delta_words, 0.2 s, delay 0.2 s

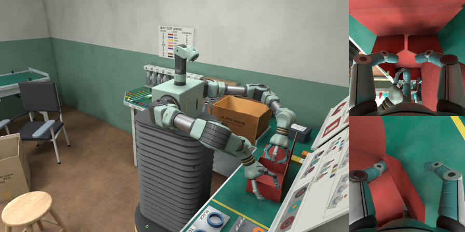R 425 758 846, 50 79 -36, -84 54 2, 83, tips 0 -54 147, 43 25 146, -37 25 146. L 529 733 1040, -24 90 -37, 97 22 -11, 38, tips 0 27 132, 24 -14 133, -23 -13 132. Base. Camera 801, 1 41 91, 100 -1 0

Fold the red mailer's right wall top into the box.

R left 1 down 7 near 2 cw 2 tipleft 1 close 5t500510500i500500500m500503500 L left 1 down 10 away 2 tipleft 1 open 10t500506504i510501503m500500500 B500500500
